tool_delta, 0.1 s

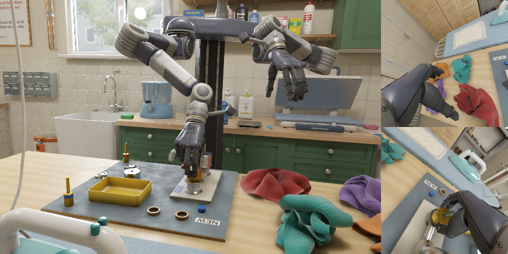R 19 264 733, 0 100 0, -28 0 -96, 37, tips 15 21 124, 24 73 125, 6 73 125, -10 40 59, -21 40 53. L 267 42 783, 0 100 0, -28 0 96, 96, tips 15 12 123, 21 -106 124, 4 -106 125, -13 -107 122, -28 -104 102. Base. Camera 352, 0 18 98, 100 -3 0

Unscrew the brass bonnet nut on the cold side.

R500499500500500458485t501515496i499490498m499492498r500500499l500500499 L500500500 B500500500
